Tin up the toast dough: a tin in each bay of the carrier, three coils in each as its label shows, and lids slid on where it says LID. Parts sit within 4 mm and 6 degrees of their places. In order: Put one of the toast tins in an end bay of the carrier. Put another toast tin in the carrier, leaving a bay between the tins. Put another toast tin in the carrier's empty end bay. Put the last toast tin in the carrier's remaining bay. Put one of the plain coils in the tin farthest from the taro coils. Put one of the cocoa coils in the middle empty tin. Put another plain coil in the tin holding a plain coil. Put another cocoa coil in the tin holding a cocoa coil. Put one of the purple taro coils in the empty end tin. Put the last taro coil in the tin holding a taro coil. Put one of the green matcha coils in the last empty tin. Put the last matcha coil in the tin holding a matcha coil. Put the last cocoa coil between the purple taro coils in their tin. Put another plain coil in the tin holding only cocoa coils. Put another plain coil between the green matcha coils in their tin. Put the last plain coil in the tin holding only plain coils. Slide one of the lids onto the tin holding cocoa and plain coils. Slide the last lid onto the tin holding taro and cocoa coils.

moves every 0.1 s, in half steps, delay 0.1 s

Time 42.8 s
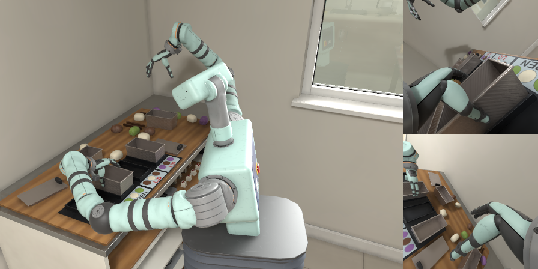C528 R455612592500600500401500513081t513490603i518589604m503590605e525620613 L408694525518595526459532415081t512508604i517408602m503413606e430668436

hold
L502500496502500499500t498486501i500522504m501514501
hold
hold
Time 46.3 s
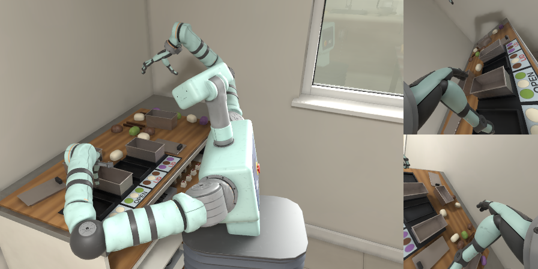C528 R455612592500600500401500513081t513469589i518610590m503611591e525620613 L408669494498597523521523405081t513520598i517402599m503401600e433649396

L503494434493464498500
L503494434493462498500
L503494434493462498500
L503494434492464497500
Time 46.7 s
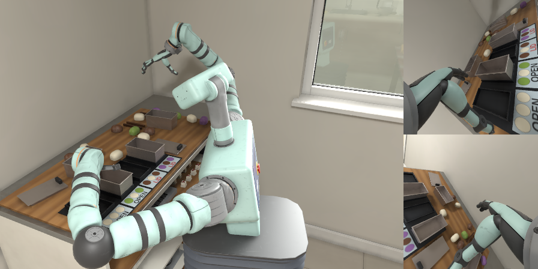C528 R455612592500600500401500513081t513469589i518610590m503611591e525620613 L408668480493598517547518414081t513520598i517402599m503401600e441642384

L503494434493464495500
L502496435493464495500
L502496435493464495500
L502494432495462497500
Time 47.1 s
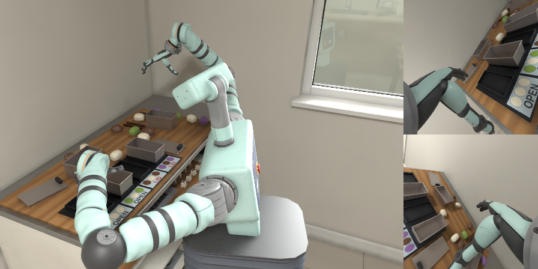C528 R455612592500600500401500513081t513469589i518610590m503611591e525620613 L408668465493599510570512430081t513520598i517402599m503401600e449636375

L502494432495462497500
L503496434495464494500
L503498434495464494500
L500498433495462494500
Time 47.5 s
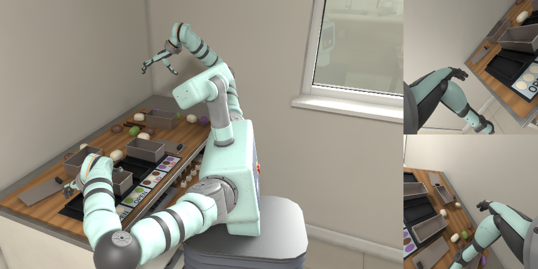C528 R455612592500600500401500513081t513469589i518610590m503611591e525620613 L408667450494600505588507452081t513520598i517402599m503401600e458631368

L502496435496464493500
L502496438496466493500
L501496446496470495500
L500496457497478497500
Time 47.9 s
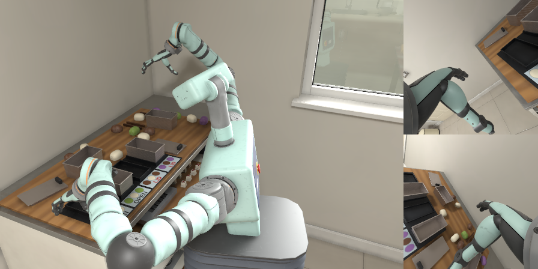C528 R455612592500600500401500513081t513469589i518610590m503611591e525620613 L408667436498600501597502478081t513520598i517402599m503401600e466628364

L500498473499486498500
L504498489499494498500
L503498497
hold
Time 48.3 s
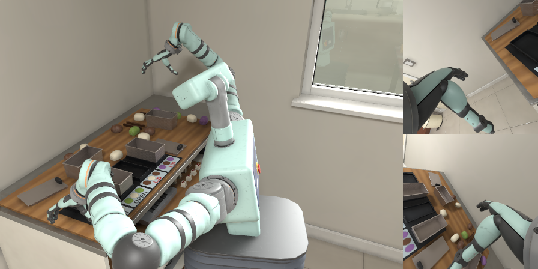C528 R455612592500600500401500513081t513469589i518610590m503611591e525620613 L408667431500600500599500486081t513520598i517402599m503401600e469627363

hold
hold
hold
L503498500
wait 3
R503498500500502500500
R500500506500504500500
R498502513499508498500
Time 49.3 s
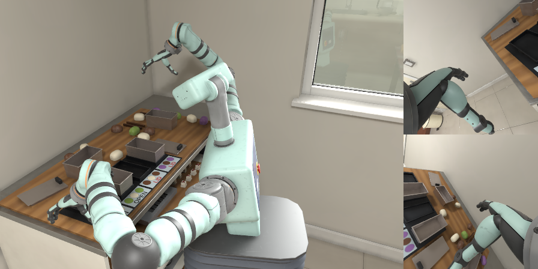C528 R455612592500600500401500514081t513469589i518610590m503611591e525620613 L408667431500600500599500486081t513520598i517402599m503401600e468627363

R496506520497514500500
R495510525497518500500
R493514532496524498500
R492518539496528498500
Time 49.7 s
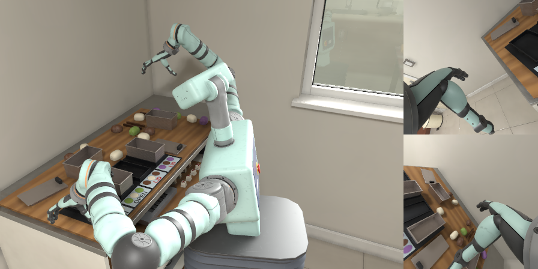C528 R453614596501600498403501523081t513469589i518610590m503611591e525621613 L408667431500600500599500486081t513520598i517402599m503401600e468627363

R490520546494530500500
R489526555493534498500e498512507
R492532560493538498500e495516507
R490536564494542500500e498516507
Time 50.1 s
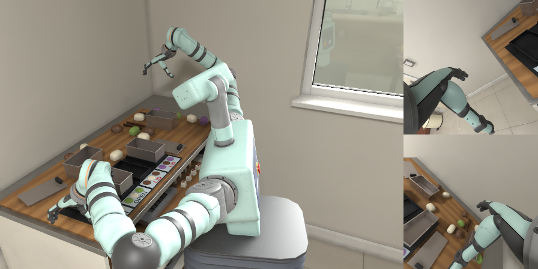C528 R451620606501600493411504545081t513469589i518610590m503611591e526622614 L408667431500600500599500486081t513520598i517402599m503401600e468627363

R492542568496544498500e498516507
R495548571495546497500e495518507
R494552572496546495500e491520508
R494556572497546497500e491520508
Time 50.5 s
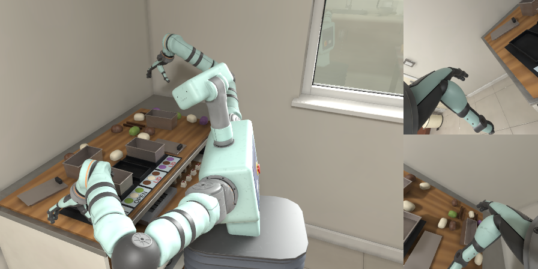C528 R448630622500599488431509572081t513469589i518610590m503611591e526627615 L408667431500600500599500486081t513520598i517402599m503401600e468627363

R495562571499546496500e490520506
R497566569500546494500e487522506
R497566566503544495500e482522507
R496566559506542495500e481520506
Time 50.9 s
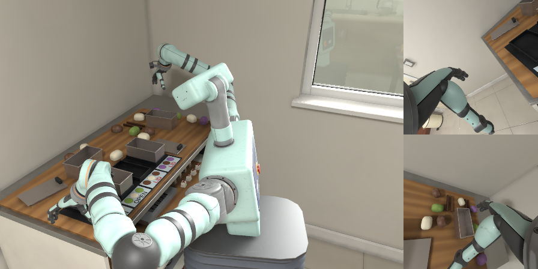C528 R447644638499599486460513591081t513469589i518610590m503611591e523631617 L408667431500600500599500486081t513520598i517402599m503401600e468627363

R498564552509540495500e480518504
R498562549512538495500e474516504
R497556545513534494500e476516503
R497550540516532494500e470514502
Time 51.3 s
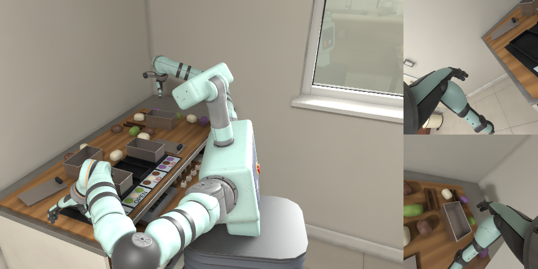C528 R445659651500600491490509599081t513469589i518610590m503611591e518635618 L408667431500600500599500486081t513520598i517402599m503401600e469627363

R496544535519528494500e469510501
R498536531519524494500e470506499
R498528528522522494500e470508499
R498520525522520494500e469504498
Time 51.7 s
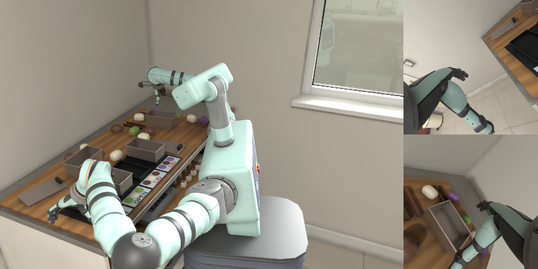C528 R444669659504600503513497599081t513469589i518610590m503611591e512637618 L408667431500600500599500486081t513520598i517402599m503401600e468627363

R498514523520516496500e473502497
R499508520521514497500e476504497
R497502518521512497500e478500496
R499498517517508498500e480494496
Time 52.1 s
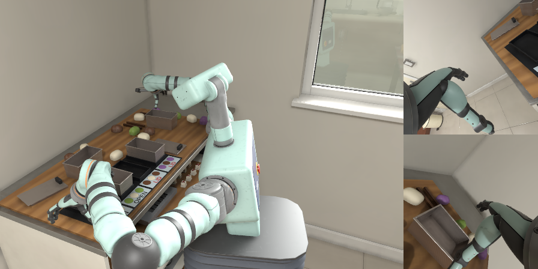C528 R443673666508598518525480595081t513469589i518610590m503611591e507637617 L408667431500600500599500486081t513520598i517402599m503401600e469627363

R501494513516506500500e485498498
R502494509513506499500e485500498
R502494506510504499500e487498498
R501494504507502499500
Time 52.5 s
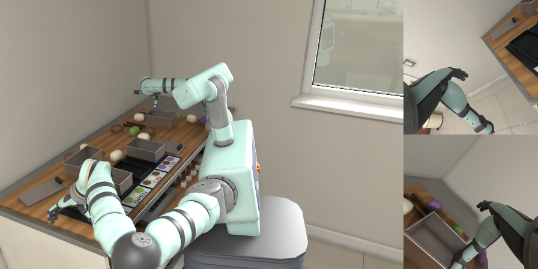C528 R443673669511595529531469590081t513469589i518610590m503611591e504636617 L408667431500600500599500486081t513520598i517402599m503401600e469627363

hold
hold
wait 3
R503494497
R503492497
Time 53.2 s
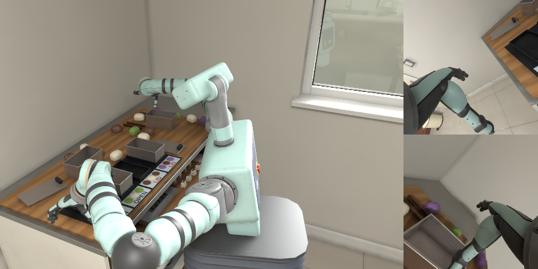C528 R443673670512594532531466589081t513469589i518610590m503611591e504636617 L408667431500600500599500486081t513520598i517402599m503401600e469627363

hold
hold
R503500497
R502516496t500505505i500494505m500494505
